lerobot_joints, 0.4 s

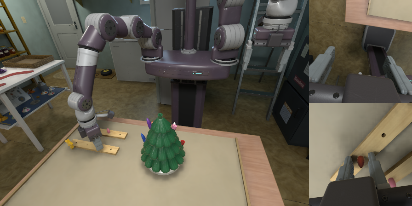R joints 14 63 6 79 0 32 24, 522 -301 891, 0 0 -100, -61 -79 0, 30. L joints 27 -13 13 128 0 52 -27, 271 292 1175, 0 -1 -100, 0 -100 1, 94. Torso joints 803. Base. Camera 880 110 1404, -78 -29 -56, -30 95 -7
{"right_j1.pos": 13.7, "right_j2.pos": 62.6, "right_j3.pos": 5.8, "right_j4.pos": 79.4, "right_j5.pos": 0.2, "right_j6.pos": 32.3, "right_j7.pos": 23.6, "right_grip.pos": 32, "left_j1.pos": 26.7, "left_j2.pos": -12.6, "left_j3.pos": 12.9, "left_j4.pos": 128.2, "left_j5.pos": 0.5, "left_j6.pos": 51.7, "left_j7.pos": -27.0, "left_grip.pos": 100, "t1.pos": 803.5, "forward.pos": 0.0, "left.pos": 0.0, "turn_left.pos": 0.0}

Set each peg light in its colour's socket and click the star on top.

{"right_j1.pos": 13.6, "right_j2.pos": 62.9, "right_j3.pos": 5.9, "right_j4.pos": 79.2, "right_j5.pos": 0.2, "right_j6.pos": 32.2, "right_j7.pos": 23.6, "right_grip.pos": 0, "left_j1.pos": 26.7, "left_j2.pos": -12.6, "left_j3.pos": 12.9, "left_j4.pos": 128.2, "left_j5.pos": 0.5, "left_j6.pos": 51.7, "left_j7.pos": -27.0, "left_grip.pos": 100, "t1.pos": 803.5, "forward.pos": 0.0, "left.pos": 0.0, "turn_left.pos": 0.0}
